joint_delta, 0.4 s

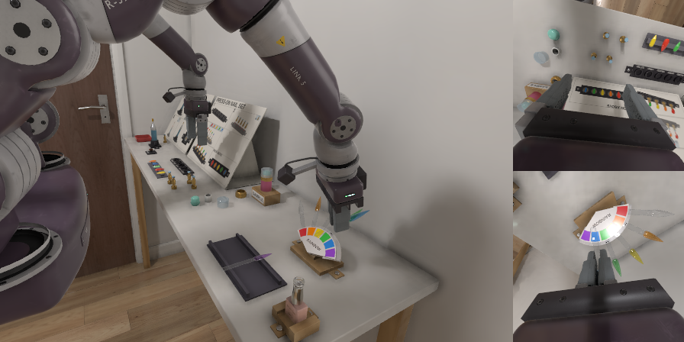R joints 9 33 14 88 21 28 -6, 572 -235 958, 33 12 -94, 32 92 23, 9. L joints 16 23 15 88 0 54 -16, 472 306 1016, 0 0 -100, 0 100 0, 94. Torso joints 700. Base. Camera 178 -574 1231, 48 81 -33, 86 -50 4

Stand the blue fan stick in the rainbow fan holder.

R525540497491684405356499 L500486529483500502500500 T501 B500500500
